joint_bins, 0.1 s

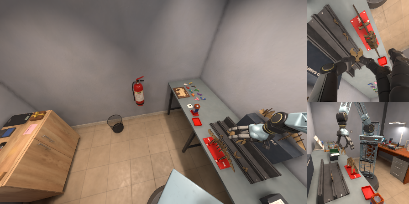R joints 42 29 34 118 -18 32 -99, 640 -116 279, 13 9 -99, -20 98 7, 7, tips 0 -18 174, 30 96 176, 0 12 177, -30 95 176. Torso joints 680. Base. Camera 7 248 979, 59 39 -71, 55 -83 0

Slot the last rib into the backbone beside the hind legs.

134 126 135 137 126 125 113 0 128 128 128 128 128 128 128 128 128 128 128 128 128 128 128 128
